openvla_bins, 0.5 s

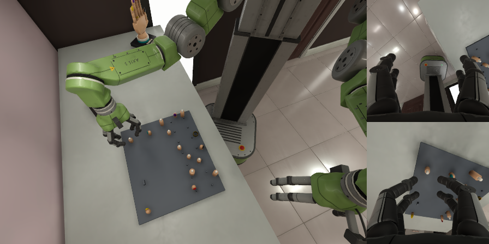R -202 47 604, 12 58 80, 77 -57 30, 39, tips 19 -28 147, 18 27 147, -18 28 147, -18 -28 147. L 311 192 428, 1 48 88, -97 -20 13, 126, tips 18 74 147, 18 -74 147, -18 -74 147, -18 74 147. Base. Camera 638, -1 -48 -87

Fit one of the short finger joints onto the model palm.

130 134 133 128 128 128 79 128 128 128 128 128 128 128 128 128 128 128 128 128 128 128 128 128 128 255 128 128 128 128 128 128 128 128 128 128 128 128 128 128 128
